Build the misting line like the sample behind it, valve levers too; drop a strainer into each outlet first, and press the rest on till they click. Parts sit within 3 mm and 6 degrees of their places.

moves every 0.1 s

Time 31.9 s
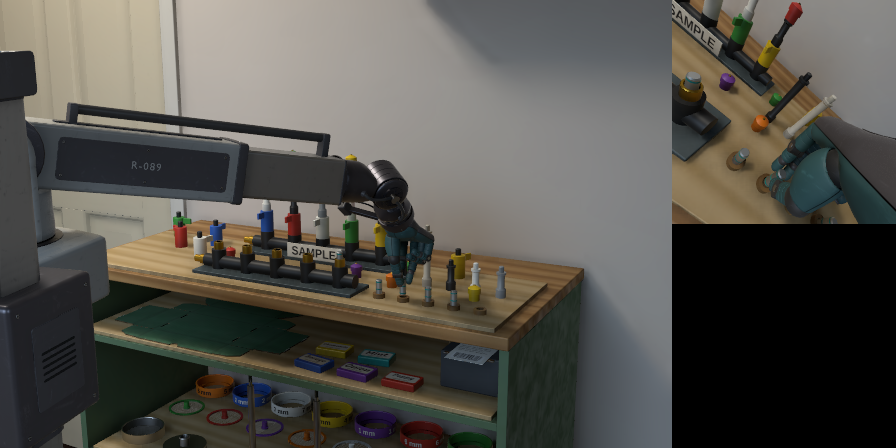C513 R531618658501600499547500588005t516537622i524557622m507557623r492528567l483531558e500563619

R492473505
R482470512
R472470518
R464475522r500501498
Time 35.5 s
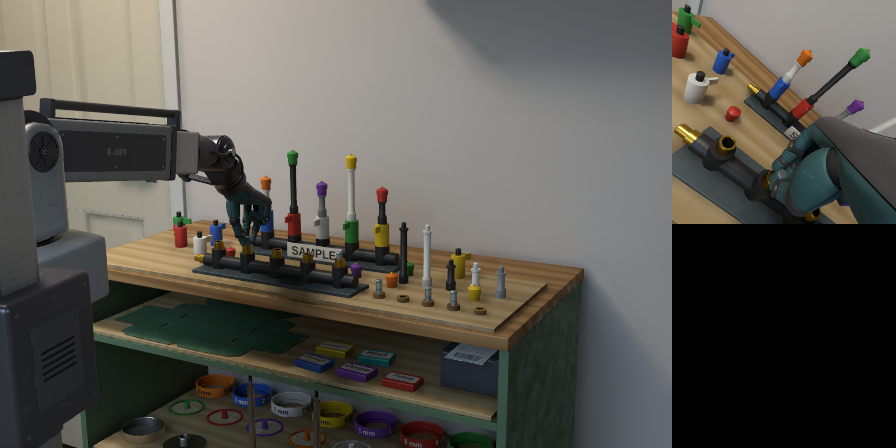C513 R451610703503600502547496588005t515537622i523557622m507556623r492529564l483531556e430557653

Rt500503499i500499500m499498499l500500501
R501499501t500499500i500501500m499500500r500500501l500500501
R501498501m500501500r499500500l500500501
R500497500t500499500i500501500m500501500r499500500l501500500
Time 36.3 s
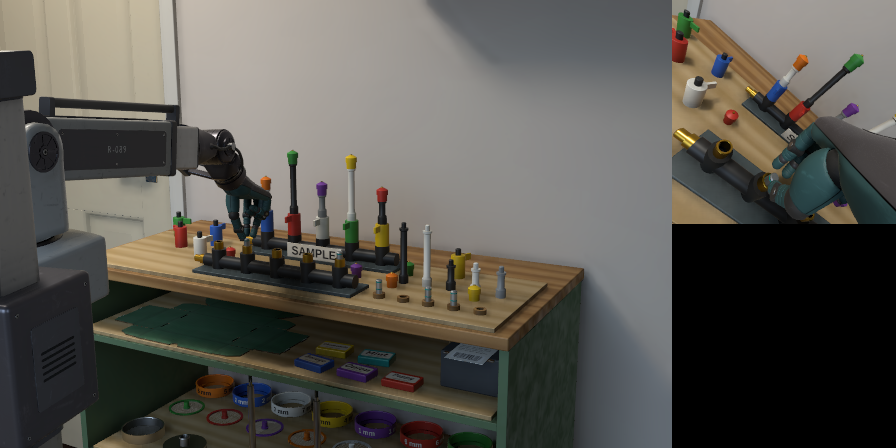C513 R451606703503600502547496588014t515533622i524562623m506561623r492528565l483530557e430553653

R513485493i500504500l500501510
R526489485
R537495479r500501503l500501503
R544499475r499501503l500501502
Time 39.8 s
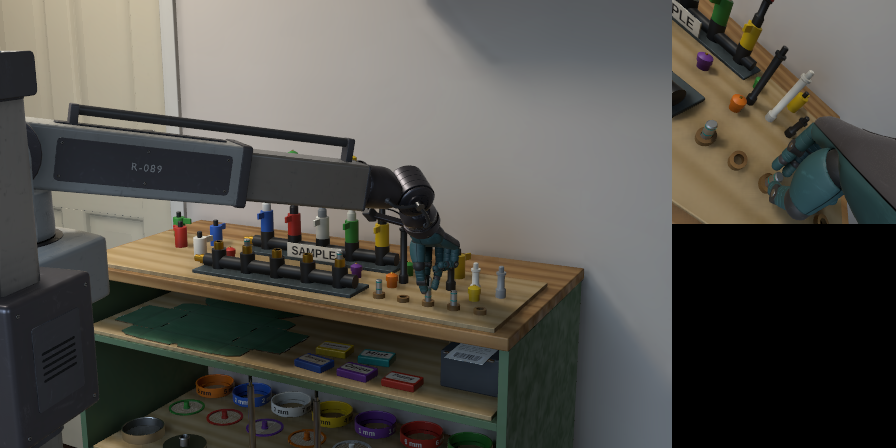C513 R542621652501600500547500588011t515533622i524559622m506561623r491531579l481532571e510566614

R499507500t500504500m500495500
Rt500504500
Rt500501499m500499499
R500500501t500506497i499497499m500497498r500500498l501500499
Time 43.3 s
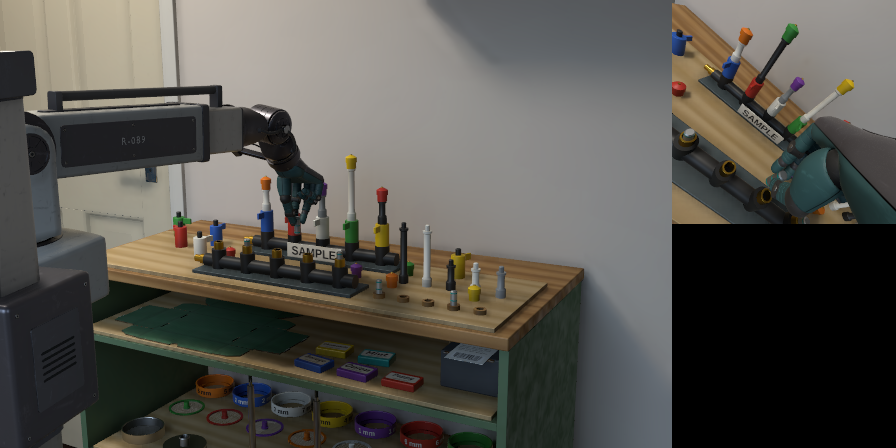C513 R476596689501600499547500588004t515537622i523555621m506557623r492529565l484531556e451545643

R471518519
R483521511
R493515504t501508497i500497499m500496498
Rt501506498i500498500m500497499l500500501
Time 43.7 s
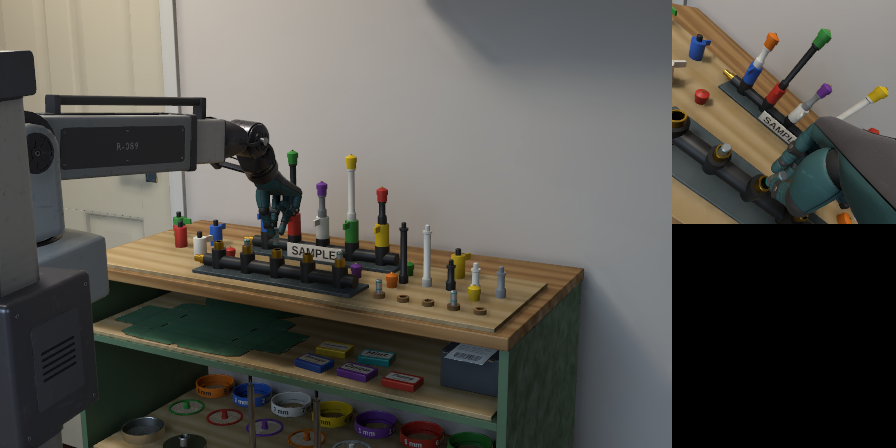C513 R467603694501600499547500588004t515537622i523555621m506557623r492529565l484531556e444551647

hold
hold
Rt501508497i499497499m500494498
hold
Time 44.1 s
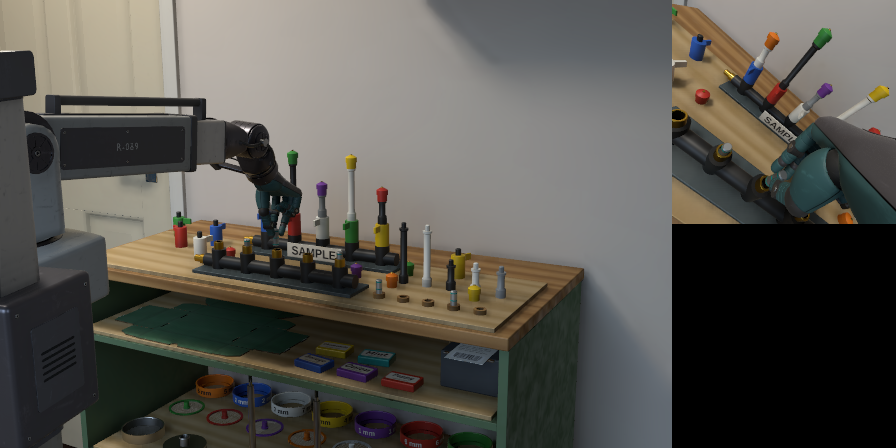C513 R467603694501600499547500588004t515537622i524555621m506557623r492529564l483531557e444551647

R502500500
hold
hold
R500501501
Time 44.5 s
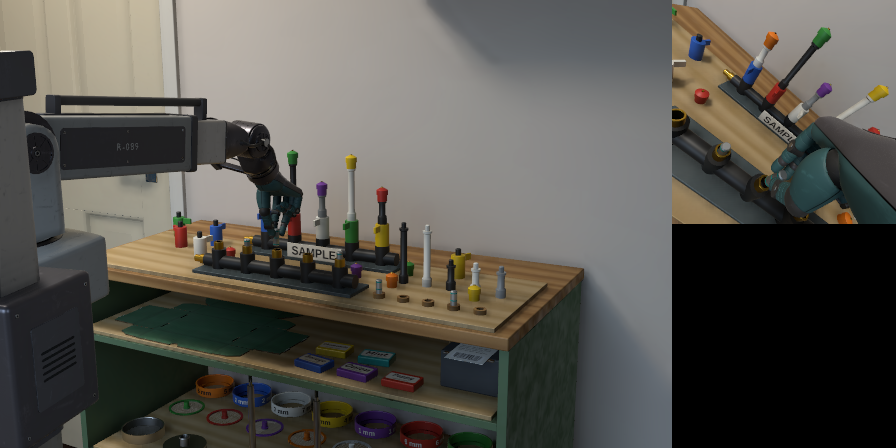C513 R467603694501600500547500588004t516537621i524555621m506557623r492529564l483531557e444551647

hold
hold
R500502501499500497500
R500505502499500495500
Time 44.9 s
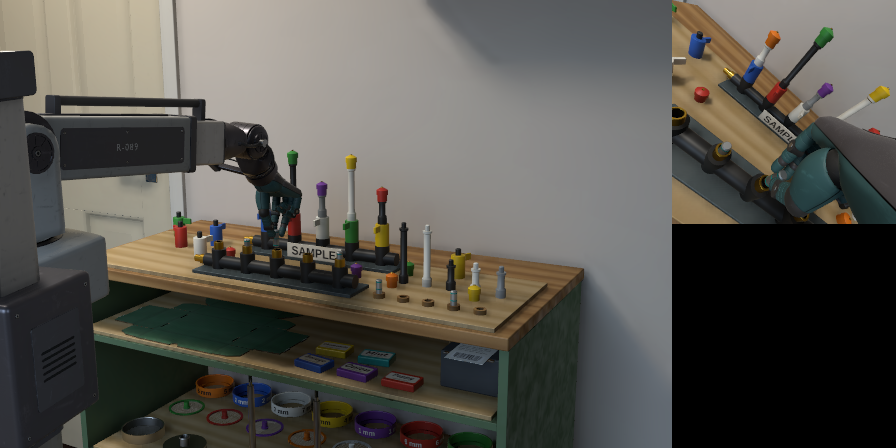C513 R467604694503600499547500588004t516537621i524555621m506557623r492529564l483531557e444551647

R500509502
R501511501
R501512500
R501511500
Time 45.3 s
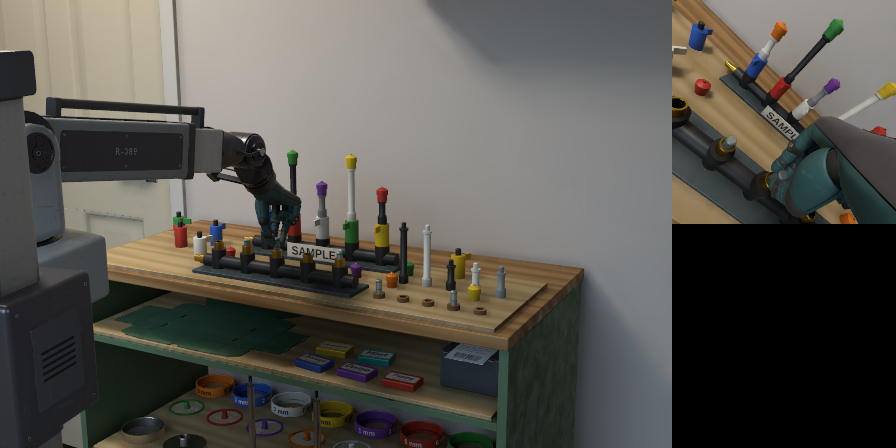C513 R467609694505600499547499588004t516537621i524555621m506557623r492529564l483531557e443555648

R500507500t500507498
hold
hold
hold
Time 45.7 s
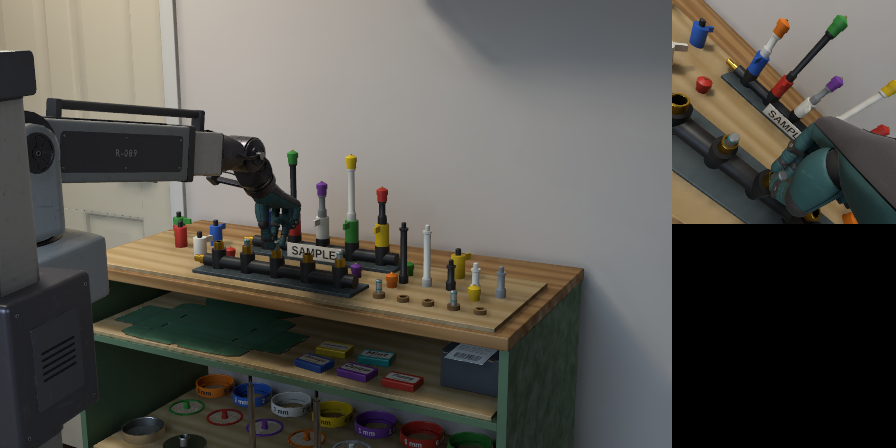C513 R467610694505600499547499588004t516537622i524555621m506557623r492529564l483531557e442556647

R501499501t500504499i500498500m500497499r500500499
R501498501t500500499i500501500m500501500r500499500l501500500
R501497501t500499500r499500500l500500499
R500497500r500501500l499500500
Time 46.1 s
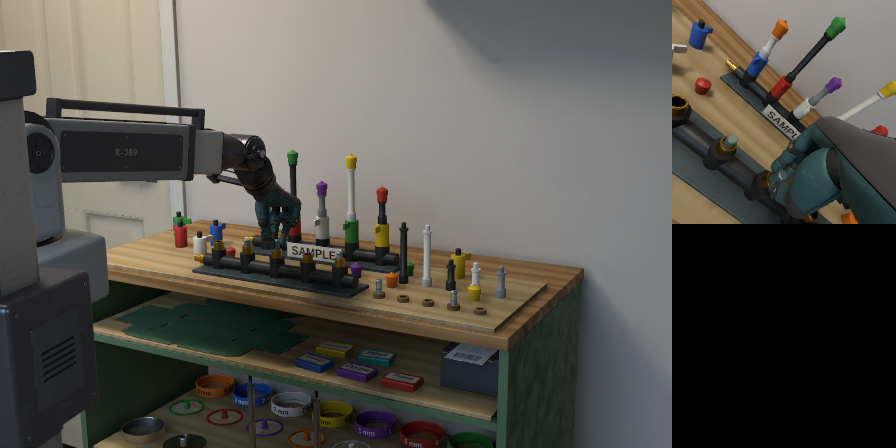C513 R467609695505600499547499588007t515536622i524556622m506558623r492529565l483531556e443556648

R500496500t500499500i500501500m500501500r500501500l500500501
R501494500t500499500i500502500l500500501
R501488501t500495500i500506501m500506500
R502483500t500493500i500509501m500508500r500500503l500500505
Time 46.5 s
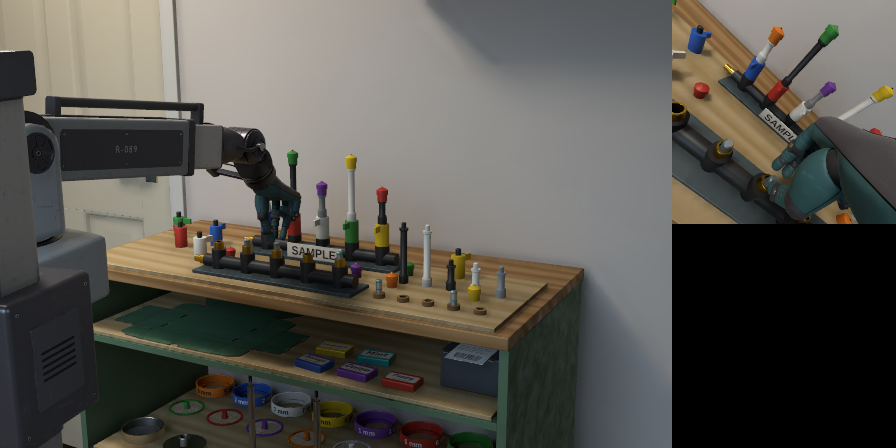C513 R467605695505600499547499588014t515532622i524560622m506562623r492529565l482531557e443553647

R512485493t500495500r499502506l500501509
R525491486r499502506l500500506
R535497480r499501505l500500506
R541500476500500501500m500500499r500501503l500500505
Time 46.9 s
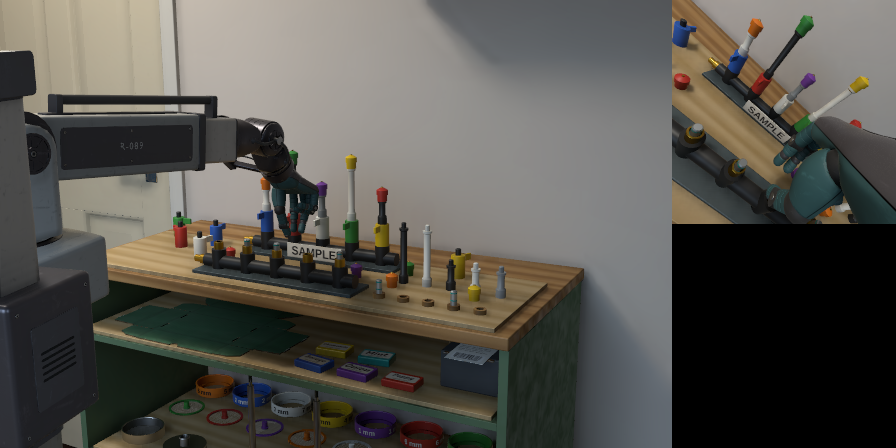C513 R479601688505600499547499588023t515529622i524566623m506567623r491531573l482531565e450549643

R544502474r500501503
R544504475r500500502
R544505475500500500500r500500502l500501502
R544505475l500501502
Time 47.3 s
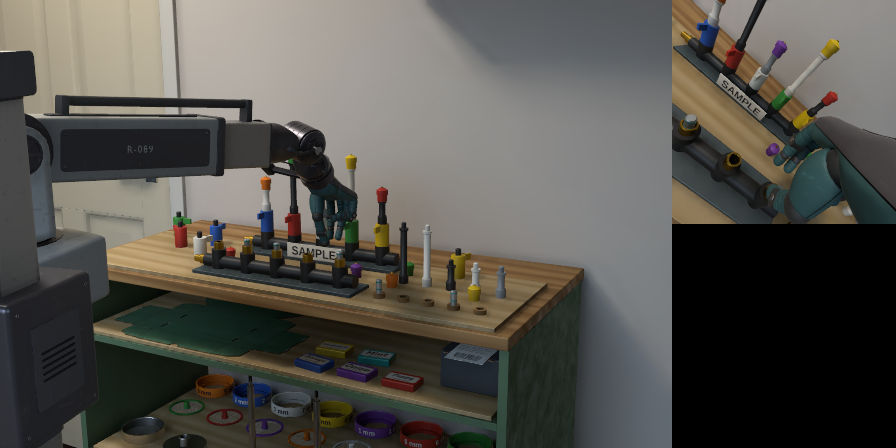C513 R498603677504600499547499588023t515529622i524566623m506567622r492532576l482531568e467550635

R544506474500500500500r500500501
R543507474r500500501l500501502
R543507475500500501500
R543507476
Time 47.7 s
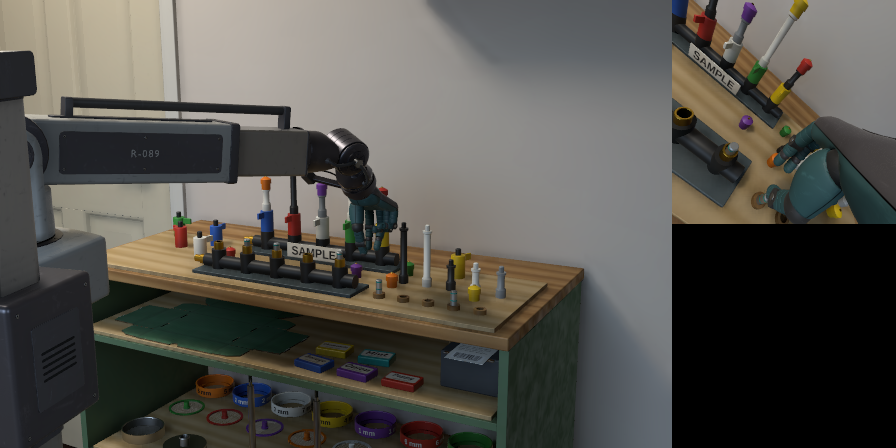C513 R517606666502600500547499588023t515529622i524566623m506567622r492532578l481532570e484553626

R543508475
R543508475
R543508475500500500500
R543509475
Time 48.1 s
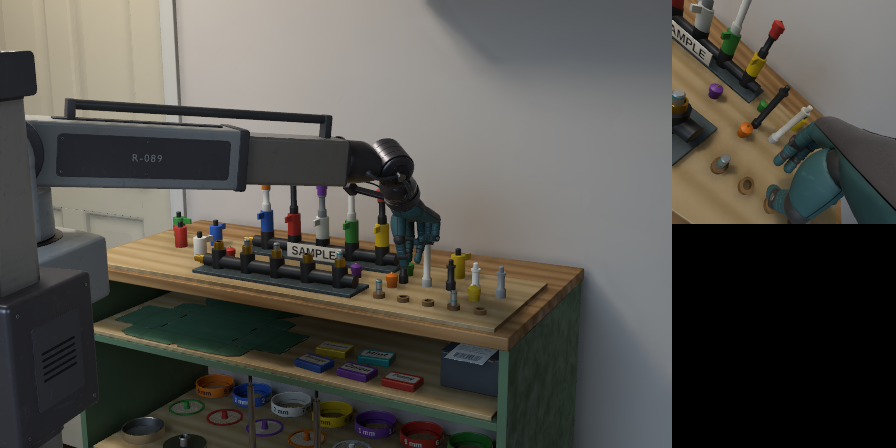C513 R536610655502600500547499588023t515529622i524566623m506567622r492532578l481532570e502556618

R542511475500500500500
R540512477
R532513482500501500500
R522512488
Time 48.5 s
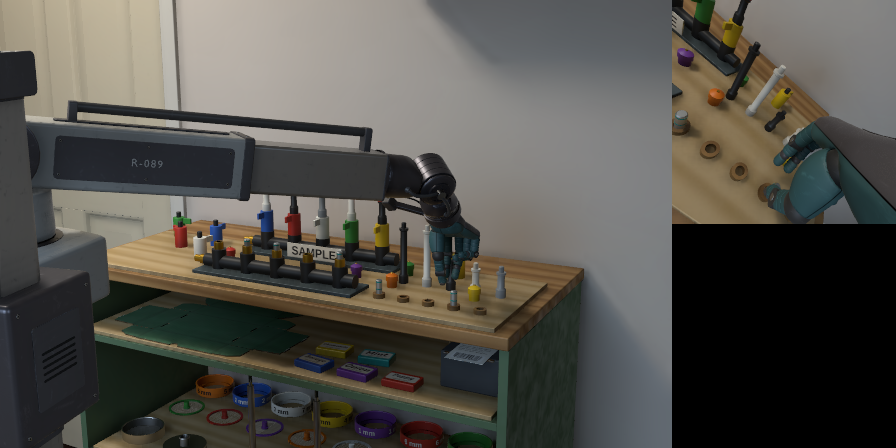C513 R552615647501600500547500588023t515529622i524566623m506567622r492532578l481532570e518561610

R511507494
R503502499
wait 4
R499500501
hold
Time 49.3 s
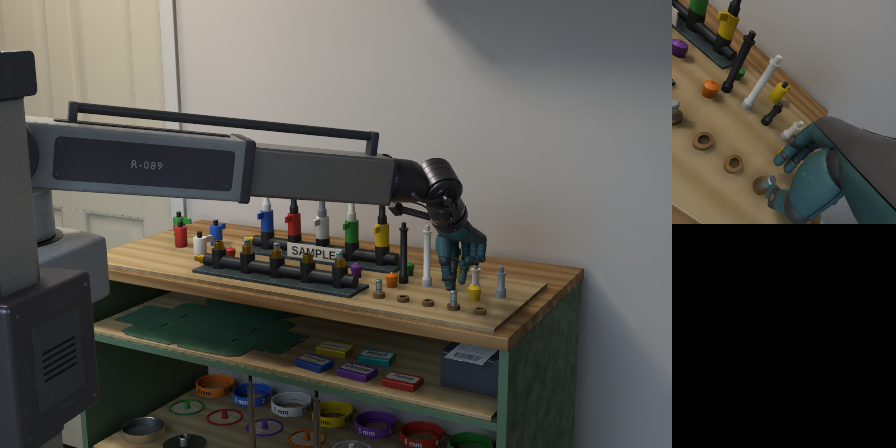C513 R553616645501600500547499588023t515529622i524566623m506567622r492532578l481532570e520562609

R499500501
hold
hold
R500507501t500502500m500499500
R500513501t500505500i500496500m500496500
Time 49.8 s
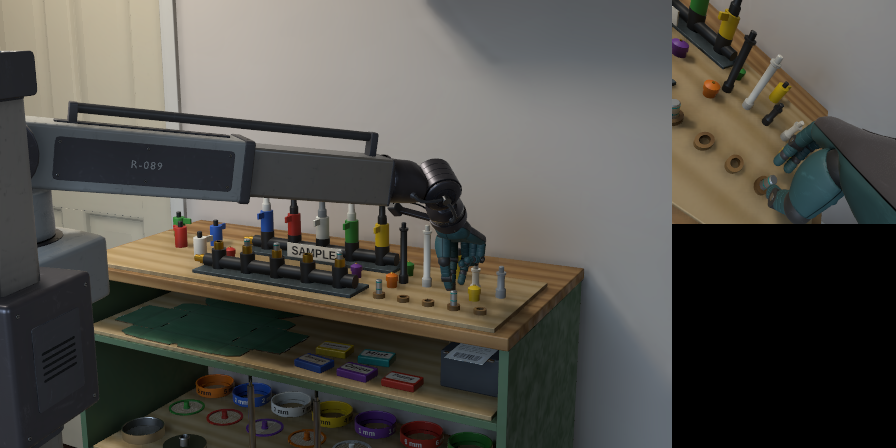C513 R553617646501600500547499588022t515529622i524566623m506567622r492532578l481532570e520563609

R500514501500500501500
R500511501t500504500i500496500m500496500
R500506501t500504500i500496499m500496500
Rt500504500i500496499m500496500
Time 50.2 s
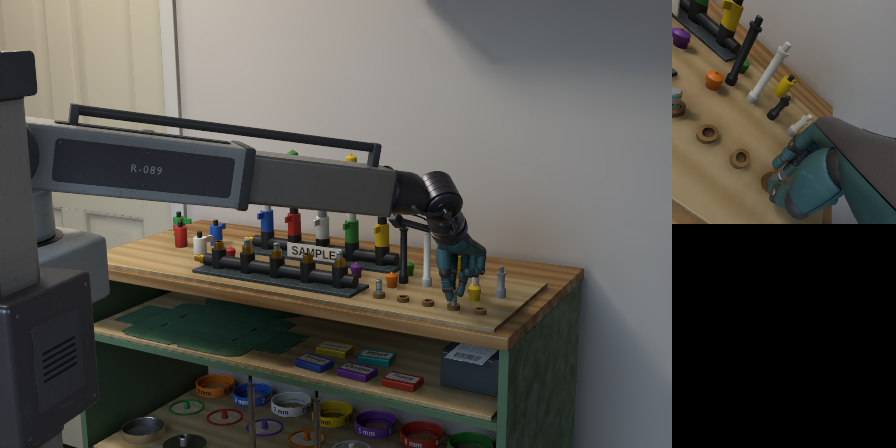C513 R553622646500600500547500588012t515534622i524561623m506562623r492532578l481532570e521567609

Rt500504500m500496500
Rt500503500i500499500m500496500
Rt499499500i500501500m500501500
hold
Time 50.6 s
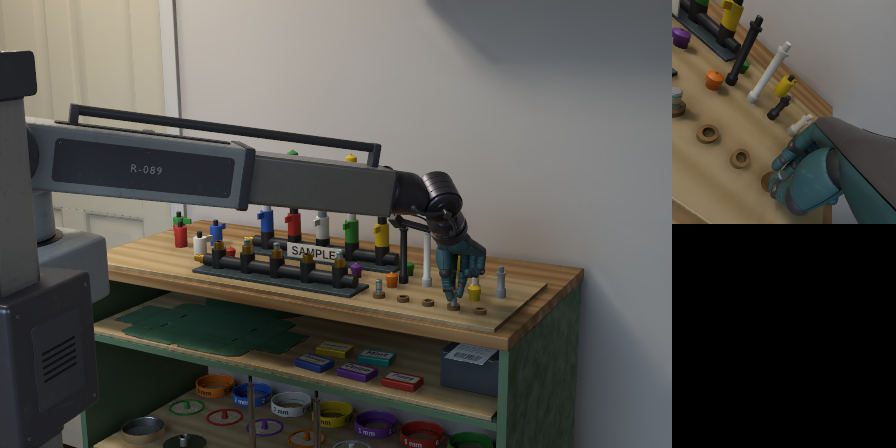C513 R553622646500600500547500588008t515536622i524559622m506559623r492532578l481532570e521567609

Ri500499500
Ri500501500
hold
Ri500498500
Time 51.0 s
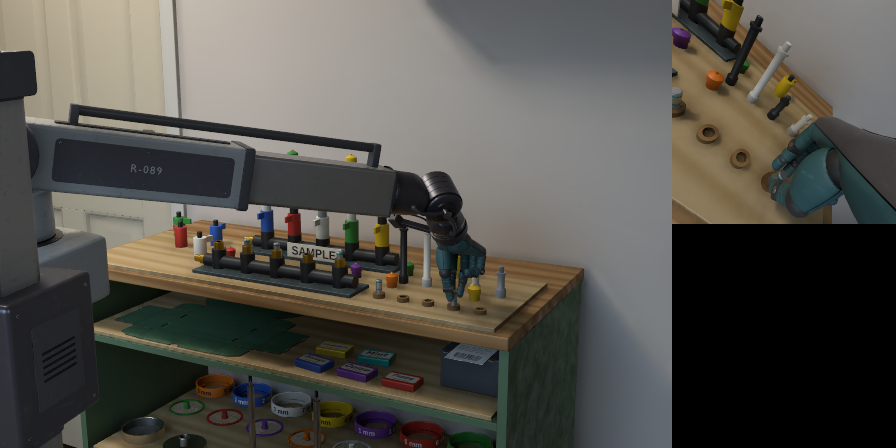C513 R553622646500600500547500588010t515535622i524560622m506561623r492532578l481532570e521567609

Rt501503499i500499500m500499500l501500500
Rt501508497i499497499m500497498r500499498l501500499
Rt500503500i500498499m500497500r500499500l501500500
Rt500499500i500499500m500499500
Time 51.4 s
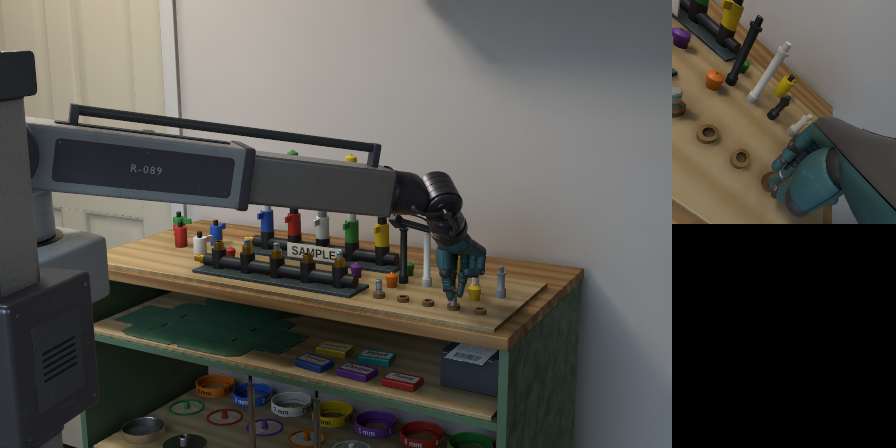C513 R553622646500600500547500588007t515537622i524558622m506560623r492531577l482532570e521567609

Rt500504498i500497499m500497499r500500499l501500500
Rt501510496i499496499m500496498r500499496l501499497
Rt501511496i499495499m500495498l502499496
Rr500499496l502499496
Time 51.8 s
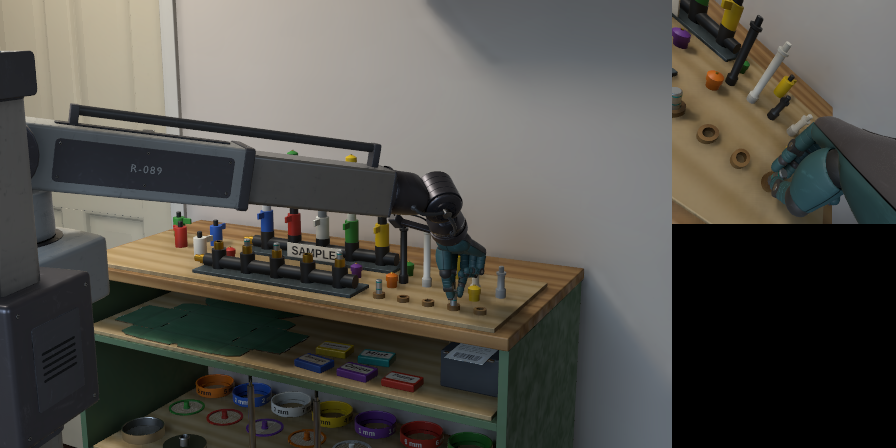C513 R553622646500600500547500588004t515539621i524556622m506559623r492530575l483531567e521567609

Rr500499496l502500496
Rt501510497i499495499m499494498r500499496l501499496
Rr500499496l501499496
Rm500493497r500499496l501499496
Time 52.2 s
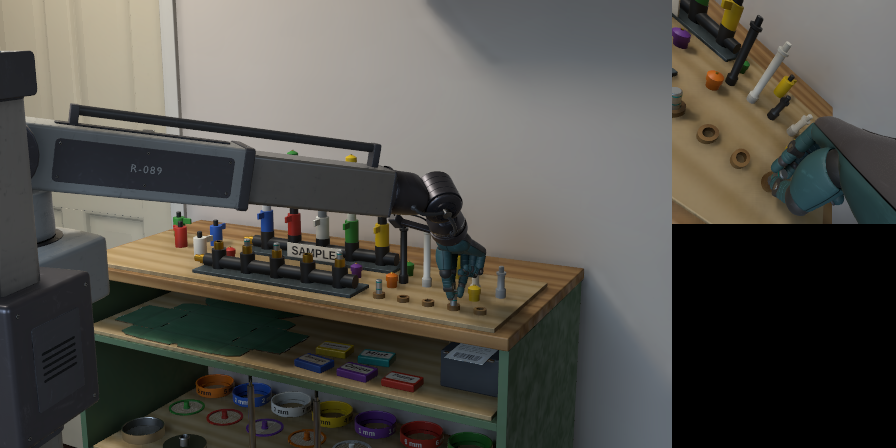C513 R553622646500600500547500588003t515539621i524555621m506559623r492529571l484530561e521567609

Rt501510496r500499496
Rr500499496
R500497501r500499496l500501499
R500494501
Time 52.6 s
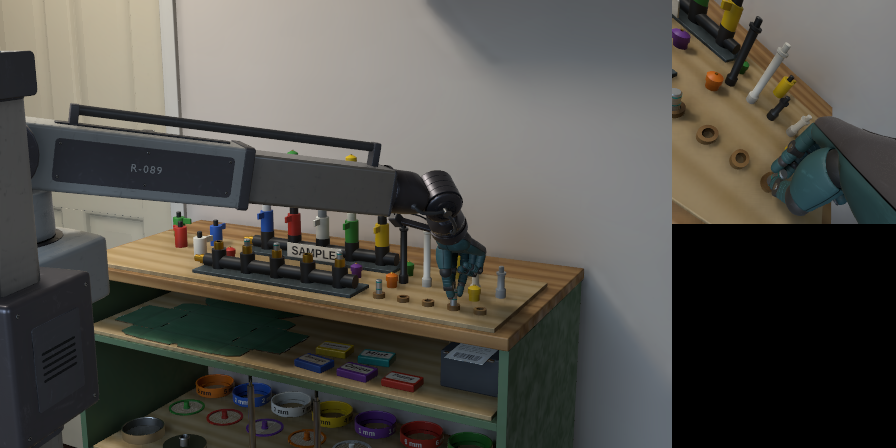C513 R553621646500600500547500588003t515539621i524555621m507559623r492528567l484530558e521567609

R500490501
R498486502r499500497l500501499
R491482506
R482479512
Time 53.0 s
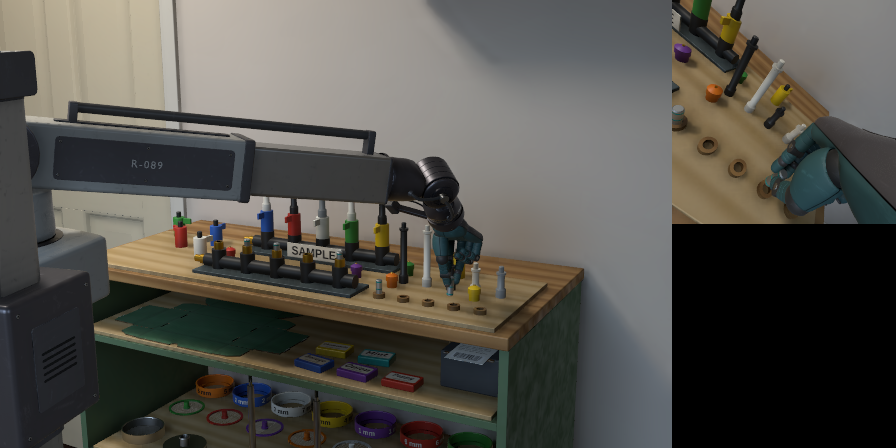C513 R551615647500600500547500588003t515539621i524555621m507559623r492528565l483531557e519562610

R469477519
R460478525
R455481527
R454483528
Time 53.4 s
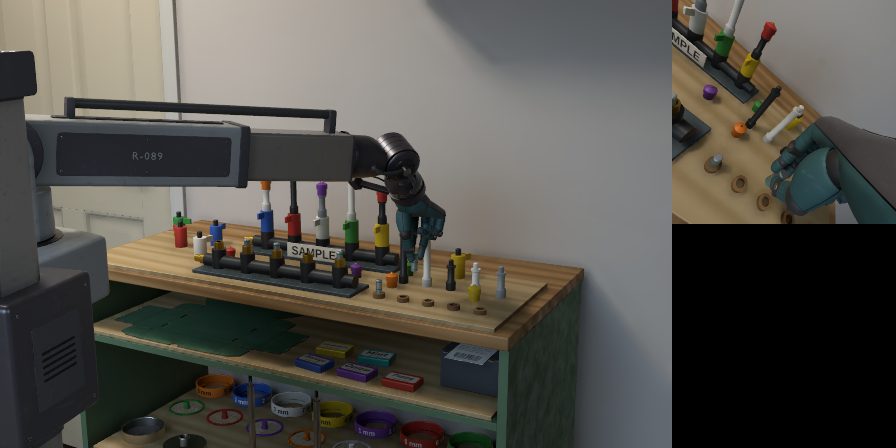C513 R533605657501600500547500588003t515539621i524555621m507559623r492528564l483531556e504554617

R454486528
R454488529
R454489529
R453491529499499500500
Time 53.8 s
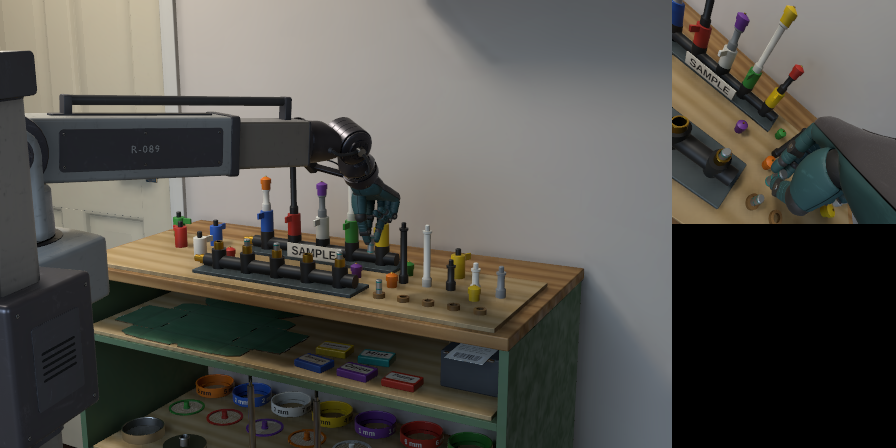C513 R513600669501600500547500588003t515539621i524555621m507559623r492528564l483531556e485549626

R453493529
R453496529
R453500529
R455504528
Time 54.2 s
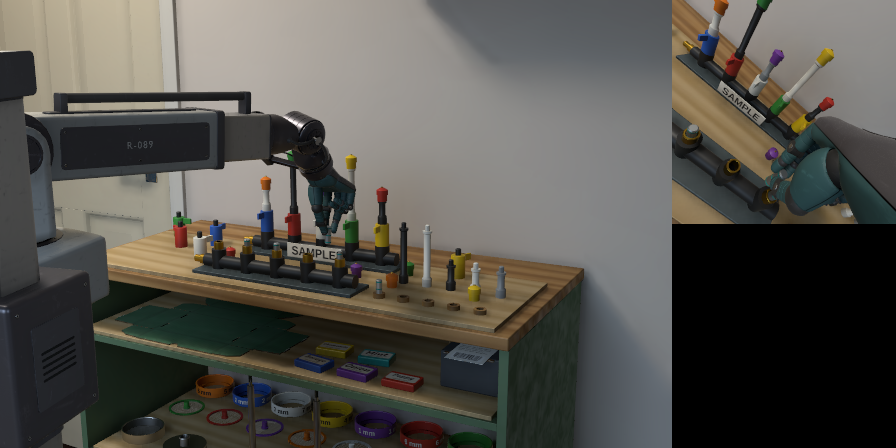C513 R492599680501600499547500588003t515539621i524555621m507559623r492528564l483531556e467547635

R465512521
R478517514
R490512507
hold
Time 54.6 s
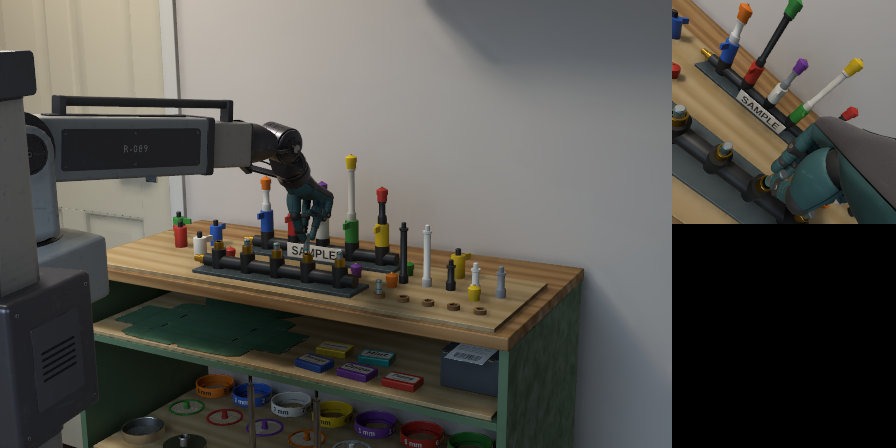C513 R483604685501600499547500588003t515539621i524555621m507559623r492528564l483531556e458551640

hold
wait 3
R501501500
hold
hold
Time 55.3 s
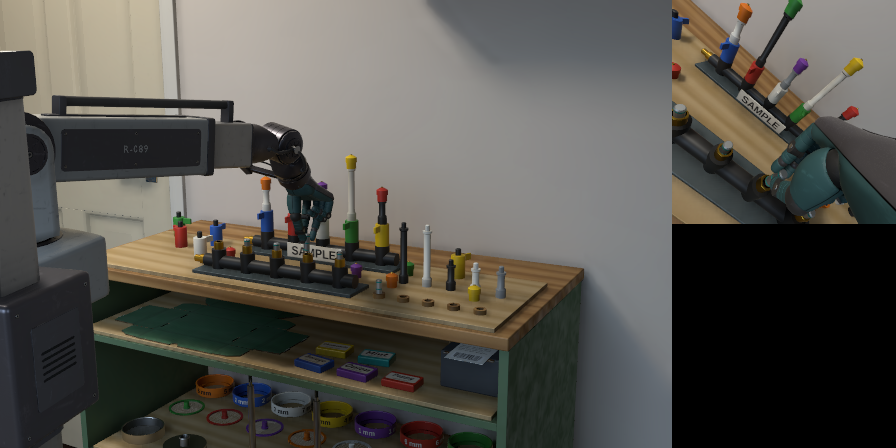C513 R483604685501600499547500589003t515539621i524555621m507559623r492528564l483531556e458551640

hold
R501500500502500497500
R501501500504500494500
R500502500503500496500
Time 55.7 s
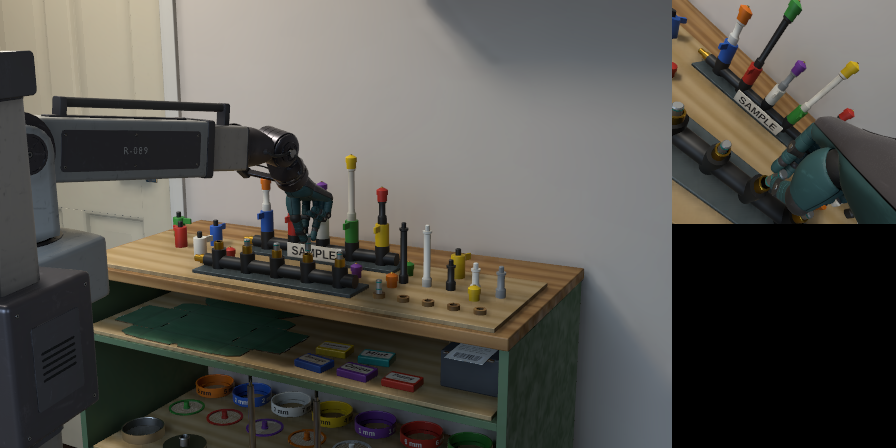C513 R483604685506600503546495588003t515539621i524555621m507559623r492528564l483531556e456552638

R500503500
R500507500
R500510501
R500512501
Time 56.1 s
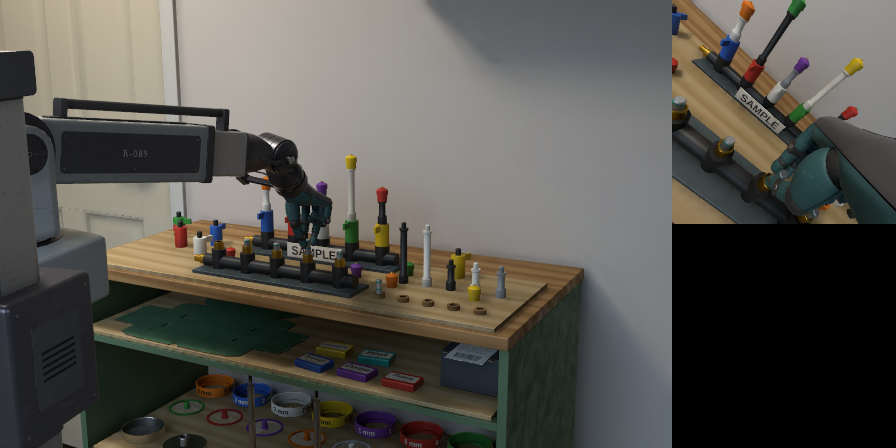C513 R483608685506600503546494588003t515539621i524555621m507559623r492528564l483531556e456555638

R501511500
R501506500
R500502501
hold
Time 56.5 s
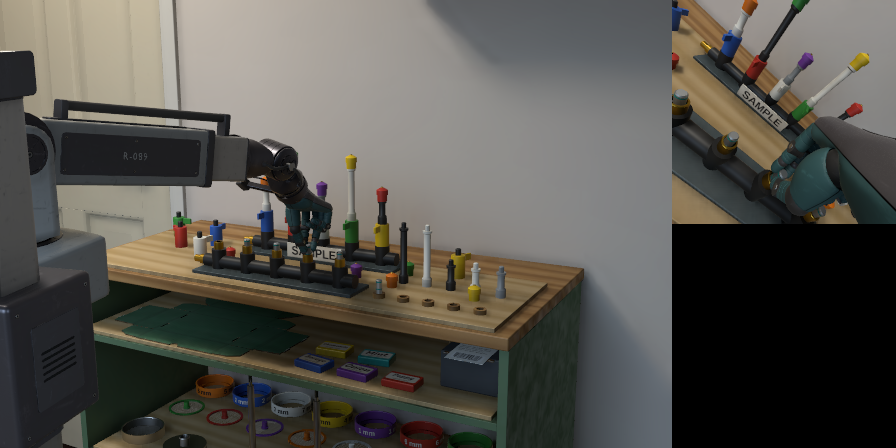C513 R483610685506600503546494588003t515539621i524555621m507559623r492528564l483531556e456557638

hold
R501499500t500508497i499498499m499494497r500501499
R501498500t500503499i500499500m500498499
R500498501t500499500i500501500m500501500r500499500
R500498501r500499500
